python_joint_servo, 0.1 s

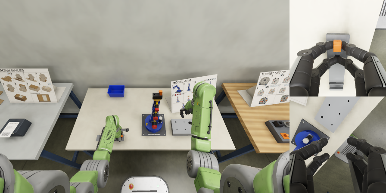R joints 11 -9 46 80 109 161 -121, 467 -274 299, -1 0 -100, -78 -63 0, 38, tips 18 -27 146, 18 27 147, -18 26 147, -18 -27 146. L joints 0 -1 19 55 154 88 154, 445 198 34, -1 0 -100, -100 0 1, 8, tips 18 11 146, 18 -13 146, -18 -5 145, -18 5 145. Torso joints 838. Base. Head 0 52. Camera 108 -1 978, 61 0 -79, -1 -100 0
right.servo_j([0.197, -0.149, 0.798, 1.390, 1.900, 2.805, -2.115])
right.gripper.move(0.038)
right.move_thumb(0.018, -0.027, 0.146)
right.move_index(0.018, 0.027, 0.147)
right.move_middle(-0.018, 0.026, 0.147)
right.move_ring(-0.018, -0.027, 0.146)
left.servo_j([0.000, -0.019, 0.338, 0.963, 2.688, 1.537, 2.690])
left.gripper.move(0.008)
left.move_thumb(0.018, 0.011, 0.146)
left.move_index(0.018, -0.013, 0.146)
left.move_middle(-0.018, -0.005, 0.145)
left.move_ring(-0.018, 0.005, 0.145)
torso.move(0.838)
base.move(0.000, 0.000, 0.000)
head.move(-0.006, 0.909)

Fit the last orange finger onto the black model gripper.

right.move_index(0.018, 0.028, 0.147)
right.move_middle(-0.018, 0.027, 0.147)
right.move_ring(-0.018, -0.026, 0.147)
left.gripper.move(0.000)
left.move_thumb(0.018, -0.012, 0.135)
left.move_index(0.018, 0.019, 0.128)
left.move_middle(-0.018, 0.024, 0.127)
left.move_ring(-0.018, -0.023, 0.127)
